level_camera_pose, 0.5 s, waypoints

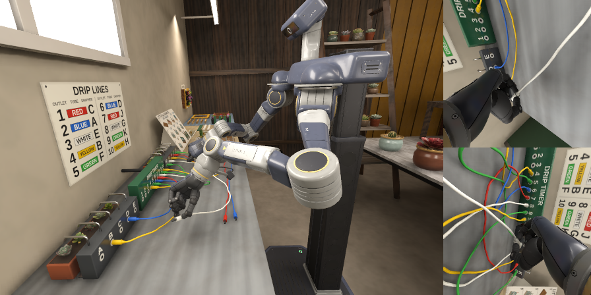R -160 379 1021, -35 70 63, -80 13 -59, 1, tips 19 36 107, 19 59 108, 6 45 63, -10 43 56, -22 42 51. L -136 384 521, -20 67 -72, 75 -37 -55, 1, tips 15 -36 106, 18 -58 109, 6 -45 63, -10 -43 56, -22 -42 51. Base. Camera 458, -1 30 95, 100 4 0
R460595505465570563420513441001t500500500i500500500m500500500r500500500l500500500 L466596380480567428575463445001t500500500i500500500m500500500r500500500l500500500 B500500500

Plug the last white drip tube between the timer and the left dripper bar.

R447593471442569542463524410000t501520487i504481487l501499500 L447594396444568452534467412000t506479487i504520485m500500501l501501501
